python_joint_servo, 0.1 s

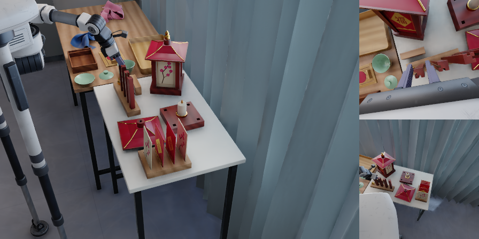R joints -72 94 87 138 101 70 -41, 642 -30 166, 37 -20 -91, -48 -88 0, 32. Torso joints 627. Camera -260 -1274 1090, 55 54 -63, 71 -71 1
arm.servo_j([-1.256, 1.634, 1.523, 2.417, 1.770, 1.222, -0.714])
arm.gripper.move(0.032)
torso.move(0.627)

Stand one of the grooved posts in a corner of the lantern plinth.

arm.servo_j([-1.256, 1.628, 1.540, 2.419, 1.789, 1.217, -0.718])
